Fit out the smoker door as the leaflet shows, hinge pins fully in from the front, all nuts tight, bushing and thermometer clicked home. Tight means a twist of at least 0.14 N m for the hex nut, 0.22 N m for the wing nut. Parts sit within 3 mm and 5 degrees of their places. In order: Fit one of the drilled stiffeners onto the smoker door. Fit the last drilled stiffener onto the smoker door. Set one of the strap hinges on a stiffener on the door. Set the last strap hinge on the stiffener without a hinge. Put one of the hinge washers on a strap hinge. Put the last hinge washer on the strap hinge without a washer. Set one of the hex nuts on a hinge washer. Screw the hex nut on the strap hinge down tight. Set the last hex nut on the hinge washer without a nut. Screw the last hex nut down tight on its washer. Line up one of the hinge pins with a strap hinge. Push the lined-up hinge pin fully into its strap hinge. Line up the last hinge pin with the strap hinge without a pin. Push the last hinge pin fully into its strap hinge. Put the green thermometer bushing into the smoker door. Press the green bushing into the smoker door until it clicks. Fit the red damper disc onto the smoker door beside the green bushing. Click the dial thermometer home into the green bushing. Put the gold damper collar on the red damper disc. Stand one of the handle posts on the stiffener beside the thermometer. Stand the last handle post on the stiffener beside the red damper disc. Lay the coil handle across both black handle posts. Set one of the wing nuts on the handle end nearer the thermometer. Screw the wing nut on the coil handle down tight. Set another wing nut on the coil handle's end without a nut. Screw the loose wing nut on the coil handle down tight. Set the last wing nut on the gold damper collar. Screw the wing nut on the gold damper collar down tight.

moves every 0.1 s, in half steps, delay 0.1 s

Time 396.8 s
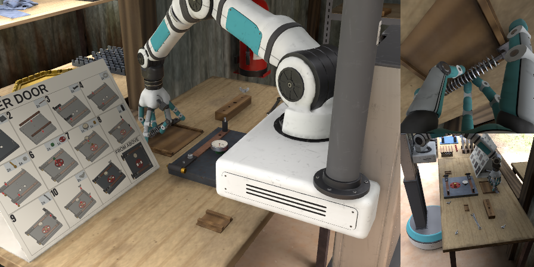C526 R454666605500600500416500554023t500480646i603467637m510516646r490516645l397467638e503546536

Ri494502504m496487494r503489495
Ri494502504l502500501
R500490498
R500482498m497487494l503501502
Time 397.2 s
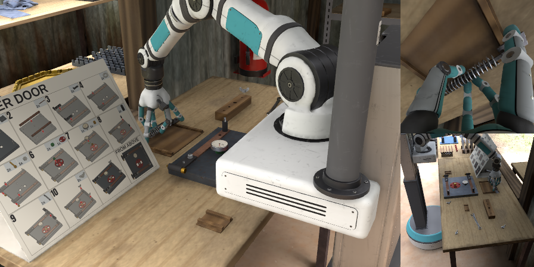C526 R454666605500600500416500554023t500480646i596469642m510516646r489516646l400468640e503546536

R500470498
R502458498
R504436498500508500500
R506410499500522500500
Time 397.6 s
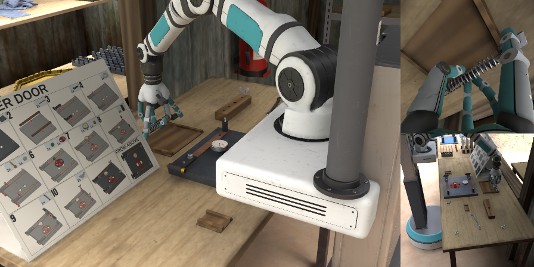C526 R454661605500600500416500554023t500479646i593470644m510516646r489516646l403469642e504543535

R529408490500538500500i500500499m498486493r502489495
R568432478500552500500
R599460470500560500500
R615482468500560500500i497501501
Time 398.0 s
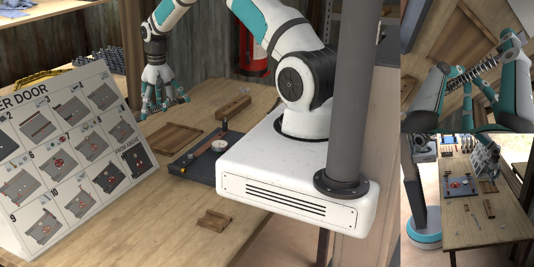C526 R461644603500600500433500574023t500479646i593470644m510515646r489516646l403469642e510528530

R619494468498556500500
R619498466498554500500r501489495
R619498466500554498500
R619498466500554498500t500516491i499500501m499486494
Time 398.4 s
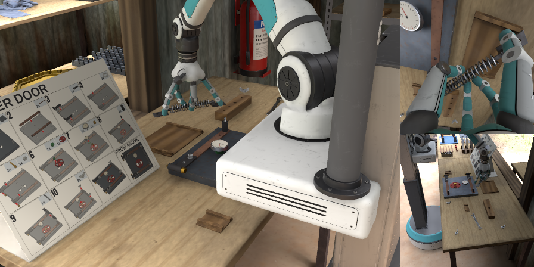C526 R486642596499600500471500596023t500479646i590471644m510515646r489516645l403469642e522515525

R619498466500554500500
R619498466500554500500r500489496
R617498466500554498500
R613498466498552498500
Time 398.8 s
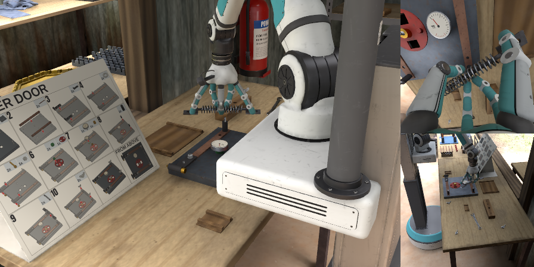C526 R512642589499600501512500599023t500479646i590471645m511515646r489515645l403469642e534507521

R599502470498548500500
R574508478500540500500
R545516486500526498500
R519524494500512498500
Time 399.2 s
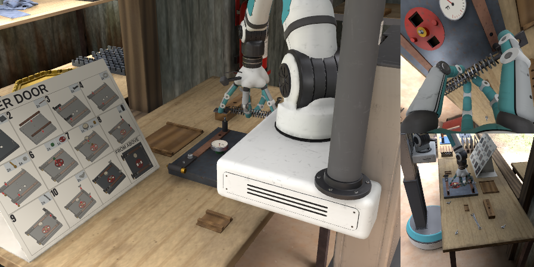C526 R533643583499600500546500589023t500479646i589471645m511515646r489515646l403469642e544503518

R504522498
Rt500517491m500486494r499489496
hold
hold
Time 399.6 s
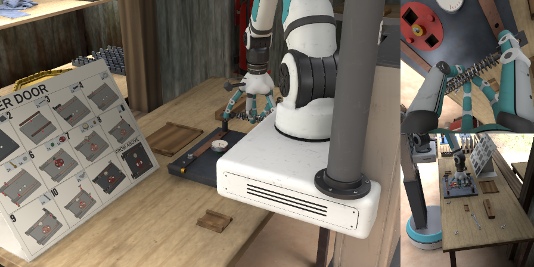C526 R536648583500600500551500586023t500479647i589471645m511515646r489515646l403469642e544505520

hold
R500498498
hold
hold
Rm501486494r498489496
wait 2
R502498500494502505500
R504498502487504507500
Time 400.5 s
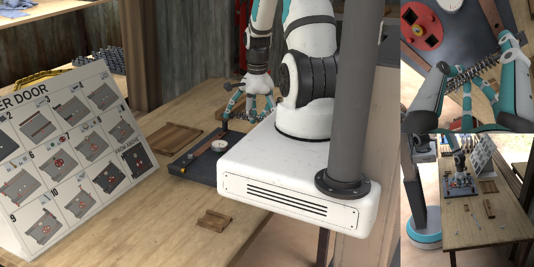C526 R536648583500600500551501586023t500479647i589471645m511514646r489515646l403469642e544505520

R504500502490502505500
R502502500
R500504496t500518490m502487495r497489496
R500504496
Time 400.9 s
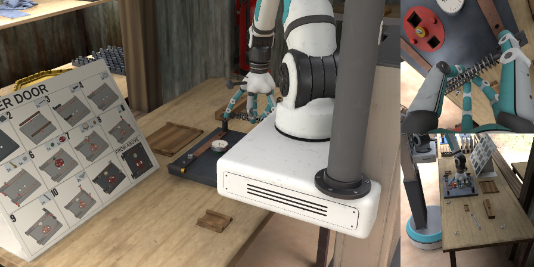C526 R536649583496600494552507585023t500479647i589471645m511514646r489515646l403469642e545507523

R500504498
R502504498
R502504498
R500506498
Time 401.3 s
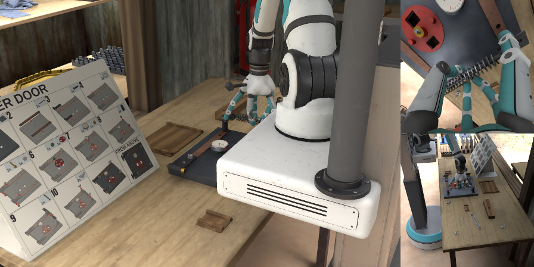C526 R536650583496600494552507585023t500479647i589471645m511514646r489515646l403469642e545507524

R500508498
R500508498
R500506498
R500504498
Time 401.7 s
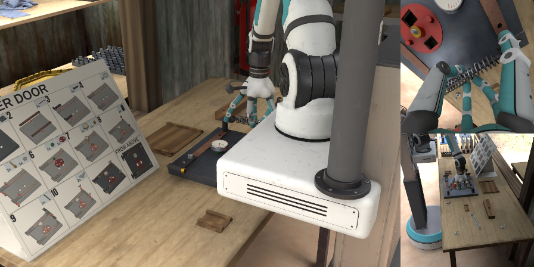C526 R536652583496600494552507585023t500479647i589471645m511514646r488515646l403469642e545508525

Rm503487495r496490497
hold
hold
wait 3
R502498498500502500500t500510495m500494498r499495498
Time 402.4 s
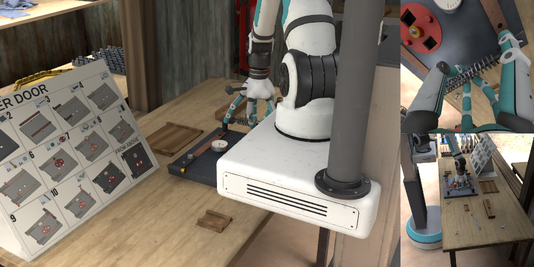C526 R536653583496600494552507585023t500479647i589471645m511514646r488515646l403469642e545509526

Rt500499500m500499500r501500500
Rm501500500r499500500
R500496498m501500500r499500500
R500486498500498500500t500500499m501501500r499501500
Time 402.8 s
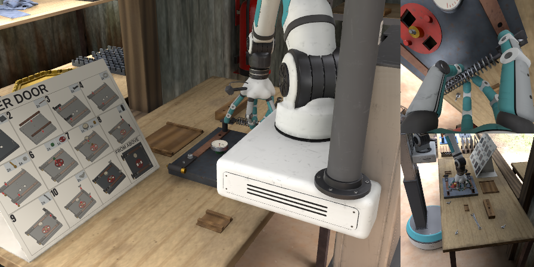C526 R536653583496600494553507585026t500476647i589471645m511516647r488516646l403469642e545509526

R500474496t500500499m501501499r499501499
R500460496t500498499m502502499r498502499
R500456496t500498500i509497495m503504500r498502500l494498496
R500470498i513496492r499503501l491497494
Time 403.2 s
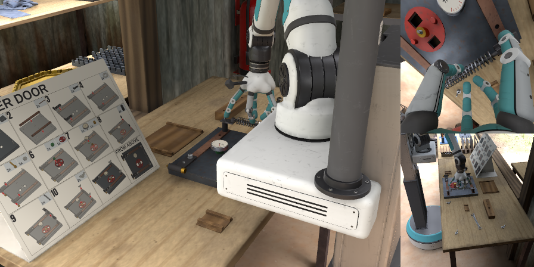C526 R536647583496600494552507585029t500475646i589471645m512517646r486517645l403469642e545506523

R500488498i515495491l489496491
Ri514496490l492497493
Ri511497491l493498494
Rr499501500l496499497
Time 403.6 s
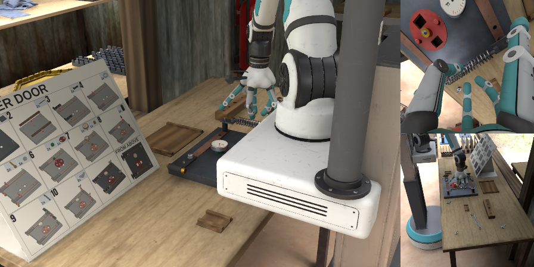C526 R536644583496600494552507585033t500475646i607465635m515520646r486520646l395466636e545505521

Rt500491503i501499498m506508503r494508503l501500500
Rt500470507i493502505m518525506r482525506l509503506
Rt500453504i484505510m530542504r470542504l517505510
Rt500447497i482506510m532544498r468544498l518506510
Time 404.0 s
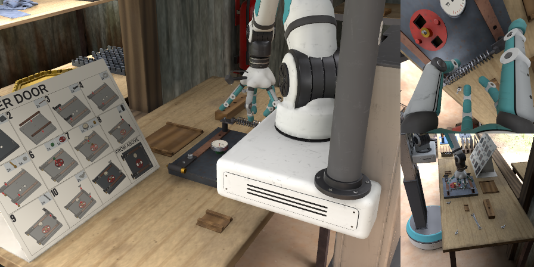C526 R536644583496600494552507585068t500456652i601467639m525534651r476534651l398467638e545505521

Rt500462494i488504505m523532494r477532494
hold
hold
hold
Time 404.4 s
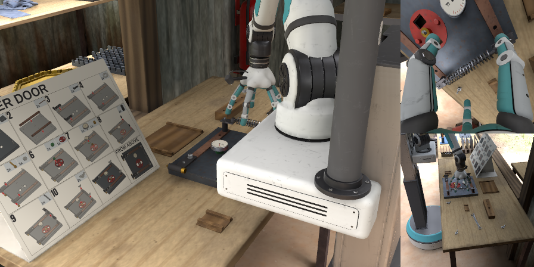C526 R536644583496600494552507585158t500411647i584473648m552571648r448571648l414472647e545505521

R502446498t500503499i499500499m500500499r500500499l502501500
R502394498t500506500i496502500m497496500r503496500l505502500
R508372497502492500500t500509500i492503500m495493500r505494500l508503500
R520382496504482500500t500510500i491503500m494492500r506492500l510503500
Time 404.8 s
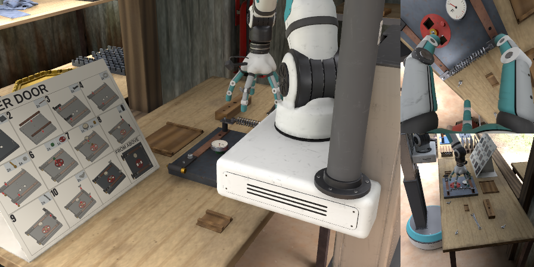C526 R536630583496600494551507586156t500414647i582473647m551570647r449570647l418474647e546500514

R560418499504476498500t500509500i490503500m494492500r506492500l510503500
R600458501502476498500t500507499i490503499m494492499r506491499l510503499
R620484502502476498500t500506500i490503500m494491500r506491500l510503500
R620500504504476498500t500505500i489503500m494491500r506491500l510503500
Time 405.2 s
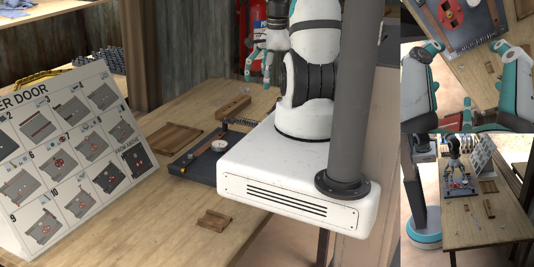C526 R552615583497600496536504593131t500426647i570478647m543559647r457559647l431478647e551494503

R600536503504476498500t500506500i489503500m494491500r506491500l510503500
R574574500502474498500t500507500i489504500m493491500r507491500l511503500
R540604499502476496500t500508500i489504500m493491500r507491500l511503500
R512618501504478496500t500508500i489504500m493491500r507491500l511504500
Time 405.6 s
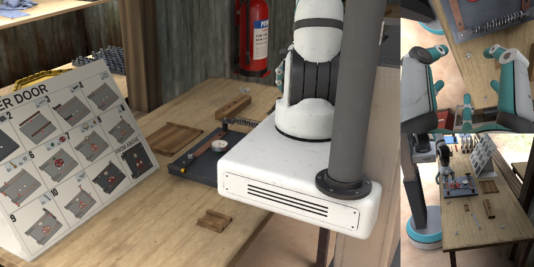C526 R571626584498600498517502598109t500433647i557481647m536549647r465549647l442481647e558496507

R498622500504484498500t500508500i489504500m493491500r507491500l511504500
R496616498502492498500t500509500i489504500m493490500r507490500l511504500
R498594498t500509500i489504500m493490500r507490500l511504500
R498570498t500509500i488503500m493490500r507490500l512504500
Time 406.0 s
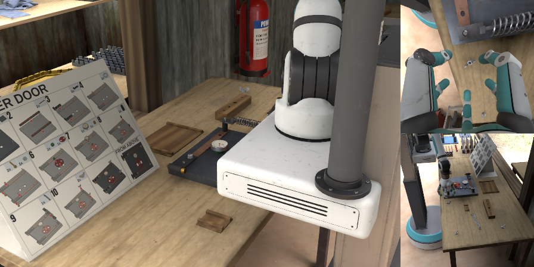C526 R572651584500600499508501600084t500444647i545486647m528538647r473538647l455485647e561506522

R498548498t500510500i488503500m493490500r507490500l512504500
R498534496t500511500i495501500m497495500r503495500l506502500
R500516498t500511500i495502500m497495500r503495500l505502500
R500504498t500511500i497501500m498497500r502497500l503501500
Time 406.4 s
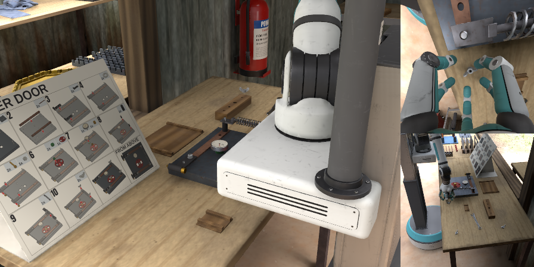C526 R572661584500600500508500600061t500456647i534489647m521529647r479529647l466489647e562513529

Rt500505499i498501499m498498499r501498499l502500499
R498498498500498500500t500505498i492503497m495493497r505493497l509502497
Rt500502500i499500500m499499500r501499500l501500500
R500498498t500504501i500500501
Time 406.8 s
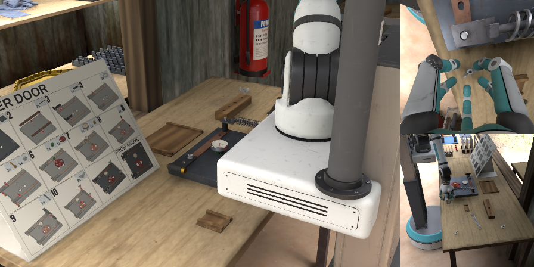C526 R571662584500600500507500600047t500464646i529491645m518524645r482524645l472490645e562513530

Rt500503501
Rt500504499i494502498m496495498r504495498l506502498
Rt500501500i501500500m500501500r499501500l499500500
Rl499500500
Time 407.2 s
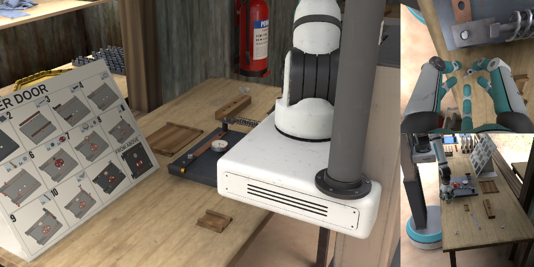C526 R572662584500600500507500600043t500468646i527491646m517523646r483523646l472491646e562513530

hold
hold
R498514504502510500500t500503500i498501500m499498500r502498500l502501500
R497530508502516500500t500505500i496501500m498496500r503496500l504501500
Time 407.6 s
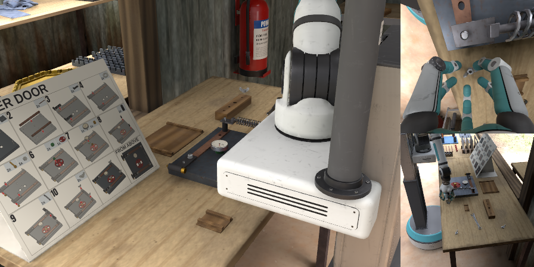C526 R572662584500600500508500600047t500468647i530490646m518525646r481526646l470490646e562513530

R497532506500512500500t500505500m497496500
R498524502t500501500i499500500m499499500r501499500l501500500
R498518498t500505498i494502498m496495498r504495498l506502498
R500514498t500501500i499500500m499499500r501499500l501500500
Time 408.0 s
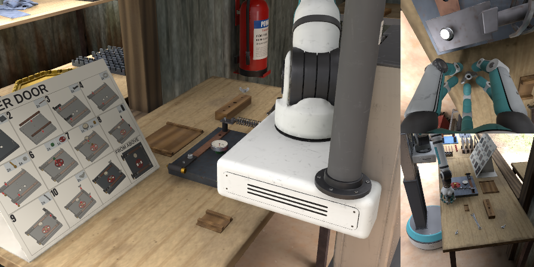C526 R571668586500600500515500599039t500472647i527491646m516522646r484522646l473491646e562518534

Rt500502499i498501499m499498499r502498499l502501499
Rt500506498i492502497m495493497r505493497l507503497
Rt500499501i500500501m501501501r499501501l500500501
Rt500498501
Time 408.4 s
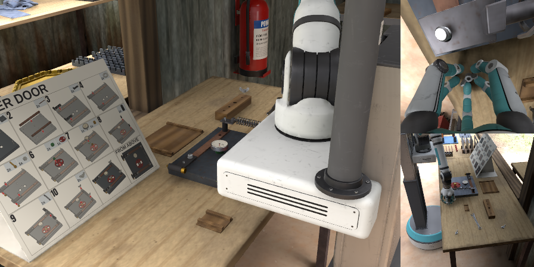C526 R571670586500600500515500599028t500477645i521493644m513517645r487518645l479493644e563519535

Rt500498501i503499502m502502502r498502502
Rt500504501i498501501m498497501r502497501l502501501
Rt500505500i496502500l504501500
Rt500505500i496502500m497496500r503496500l505502500
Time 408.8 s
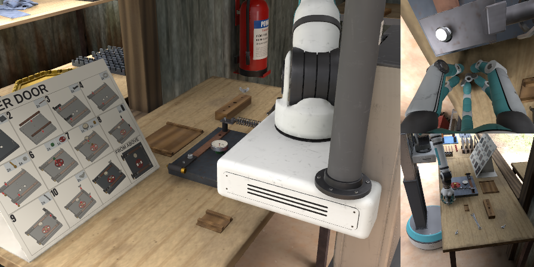C526 R571670586500600500515500599030t500477647i523492647m514519647r486519647l477493647e563519535

Rt500506500i495502500m496495500r504495500l505502500
Ri495501500l505502500
Rt500505500i495501500m496495500r504495500l505502500
Rt500506500i495502500m499499499r501499499l505502500
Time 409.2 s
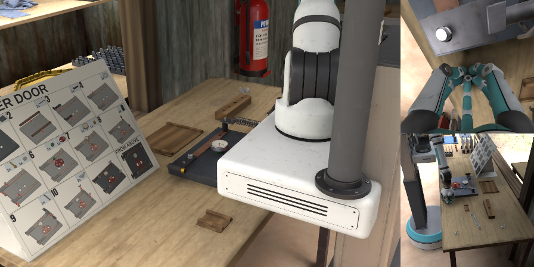C526 R571670586500600500515500599019t500483647i518494647m511514648r489514648l482494647e563519535

Rt500506500i494502500l506502500
Rt500505500i494503499l506503499
Rt500504500i493503499l507503499
Rt500500499i493503499l507503499
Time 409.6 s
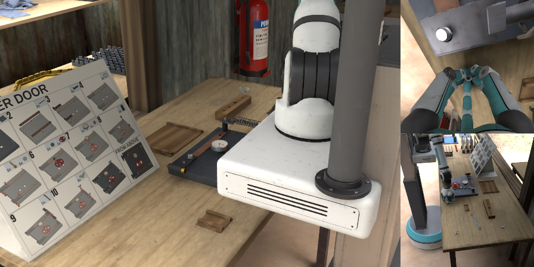C526 R571670586500600500515500599016t500489647i513495648m511515647r489515647l487495648e563519535

Ri493503499l503501499
Rt500504498i494502497m497495498r503495498l506502497
Rt500508496i490504493m494492495r506492495l510504493
Rt500511495i486505490m492488492r509488492l515505490
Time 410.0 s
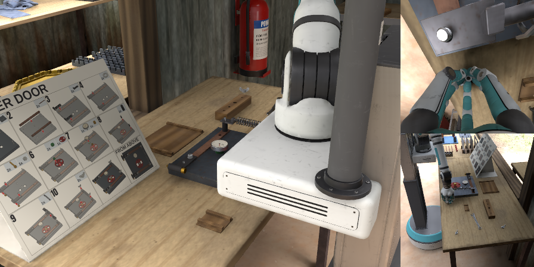C526 R571670586500600500515500599015t500490647i511496649m511515647r489515647l488496648e563519535

R500500498t500510495m491488492
Rl514504492
Rm491490493
Rl514503492
